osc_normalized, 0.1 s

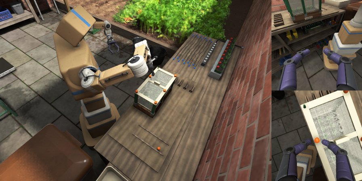R 495 -192 273, 34 7 -94, 13 -99 -3, 30, tips 0 -24 146, 0 22 147. L 370 341 144, 1 -86 -51, -100 -1 0, 38, tips 0 28 146, 0 -27 146. Base. Camera 11 -858 1073, 29 54 -79, 90 -42 4

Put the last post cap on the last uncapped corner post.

[0.020, -0.047, 0.036, 0.044, 0.039, -0.104, 0.46, 0.000, 0.000, 0.000, 0.000, 0.000, 0.000, 0.000, 0.000, 0.000, 0.000, 0.000, 0.000, 0.39, 0.000, 0.000, 0.000, 0.000, 0.000, 0.000, 0.000, 0.000, 0.000]
